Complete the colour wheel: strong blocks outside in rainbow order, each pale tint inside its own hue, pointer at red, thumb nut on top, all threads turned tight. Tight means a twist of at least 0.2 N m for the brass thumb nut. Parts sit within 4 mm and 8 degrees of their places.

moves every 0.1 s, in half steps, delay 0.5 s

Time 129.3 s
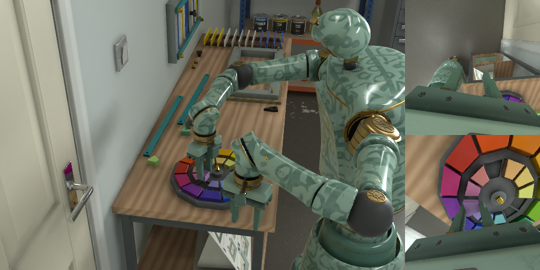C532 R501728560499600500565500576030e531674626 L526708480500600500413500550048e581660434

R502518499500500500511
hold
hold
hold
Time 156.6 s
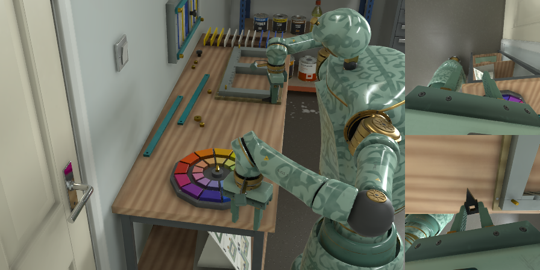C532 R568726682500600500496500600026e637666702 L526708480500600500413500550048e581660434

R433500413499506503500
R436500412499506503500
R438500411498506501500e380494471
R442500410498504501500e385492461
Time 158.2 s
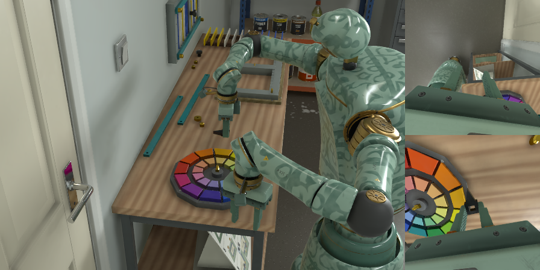C532 R518722606501600501512499599026e544667673 L526708480500600500413500550048e581660434

R490504432498504501500
R493502460
R496502482
R498500494
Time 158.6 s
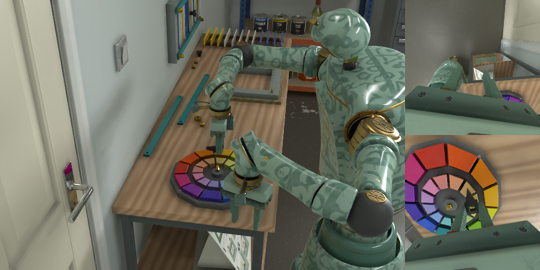C532 R513723583501600501516499599026e534669652 L526708480500600500413500550048e581660434

hold
hold
hold
hold
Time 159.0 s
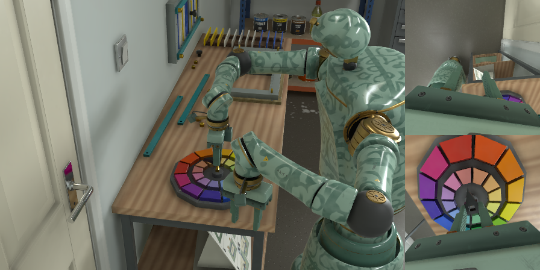C532 R511724573501600500518500598026e531670642 L526708480500600500413500550048e581660434

hold
R504506501503502501500
R508514499504502501500
R508520499
R504524501
R503524501
R500520500
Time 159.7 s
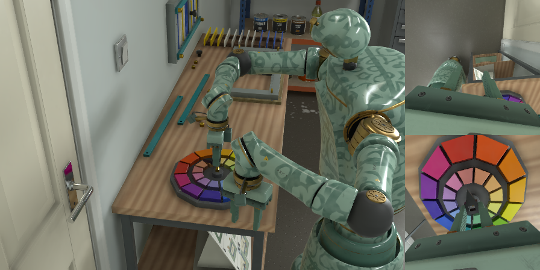C532 R511725573500600501518499598026e531670642 L526708480500600500413500550048e581660434

R500516500
R500516500500500500511
hold
hold
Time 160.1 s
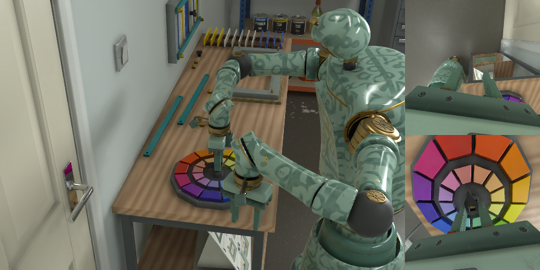C532 R512730573501600502518498598026e531673641 L526708480500600500413500550048e581660434

R502500499
hold
hold
R502484499
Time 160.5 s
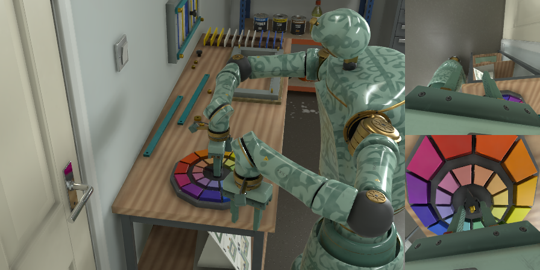C532 R512733573500600502519498598037e532674641 L526708480500600500413500550048e581660434

R501466502500498500500
R499448509500494500500
R496442520500488500500
R493454547500476500500
R488474572500462500500
R483490592500452500500
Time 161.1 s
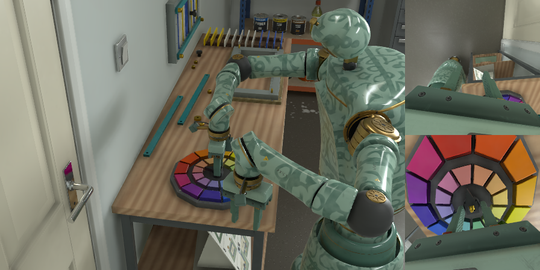C532 R512730573500600502518498598037e531672641 L526708480500600500413500550048e581660434

R482496603500446500500
R481498608500442500500
R481498608503442501500
R481500608503442501500
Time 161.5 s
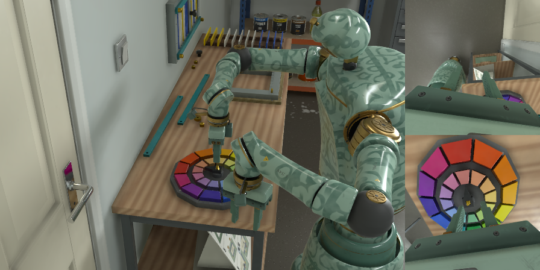C532 R511720580500600502504498600037e533665650 L526708480500600500413500550048e581660434

R483500605502442499500
R481500606502442499500
R481498608502442499500
R481498608502442499500
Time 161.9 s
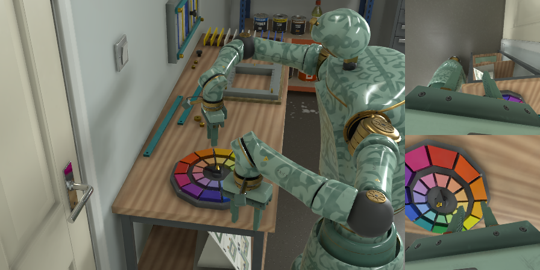C532 R507719602499600501464499593037e541661668 L526708480500600500413500550048e581660434

R483498607502442499500
R483500607502442499500
R483500605501442497500
R483506601501446497500
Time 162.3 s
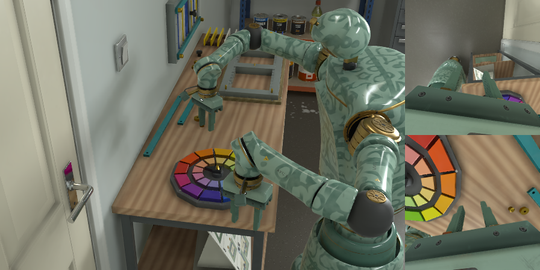C532 R502720625499600501428499569037e551658681 L526708480500600500413500550048e581660434

R485518594502450499500
R490540571500462500500
R494556544500474500500
R496552520
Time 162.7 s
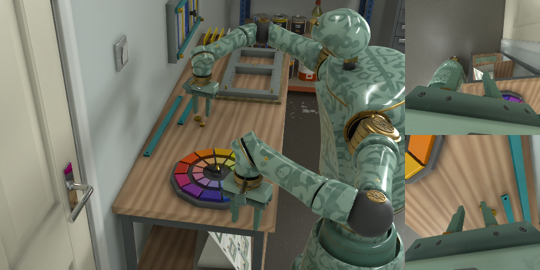C532 R499720648499600500405499533037e559657689 L526708480500600500413500550048e581660434

R499540504503496501500
R502522499
hold
hold
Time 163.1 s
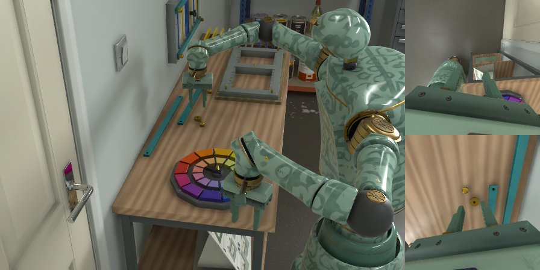C532 R496726666500600499400500501037e562660692 L526708480500600500413500550048e581660434

hold
hold
R503514501
R503530503497502499500
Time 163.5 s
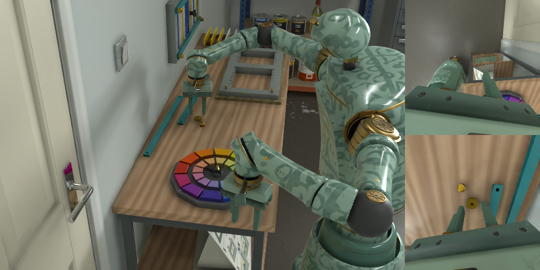C532 R495733667500600500400500497037e561663691 L526708480500600500413500550048e581660434

R503532503
R503524501
R500512500
R500502500500500500478
hold
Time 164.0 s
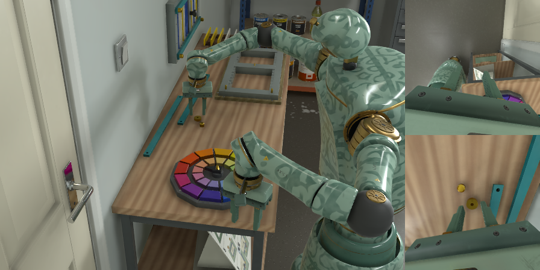C532 R495735668500600500400500497037e561664691 L526708480500600500413500550048e581660434

R502498499
hold
hold
hold
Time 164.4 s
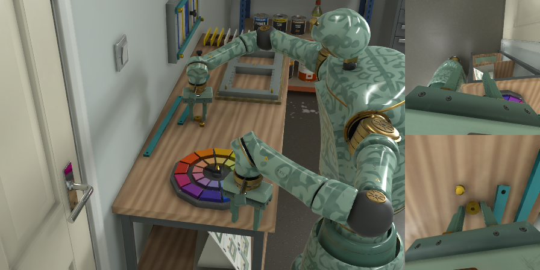C532 R495740668500600499400500498037e561666691 L526708480500600500413500550048e581660434

R500496500
R500482500
R501464496501498502500
R504442482500490500500
R506424462500478500500
R509428434500464500500
